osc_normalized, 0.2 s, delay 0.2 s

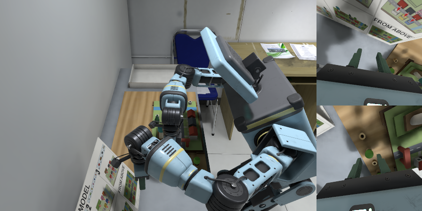R 461 117 101, 1 0 -100, -17 -98 0, 44. L 567 312 162, 0 0 -100, 18 -98 0, 43. Base. Camera 481 906 952, 3 -80 -60, -100 -3 -1

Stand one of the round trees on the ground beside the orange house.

[0.000, 0.001, -0.081, 0.000, 0.000, 0.000, 0.20, 0.000, 0.000, 0.000, 0.000, 0.000, 0.000, 0.21, 0.000, 0.000, 0.000]
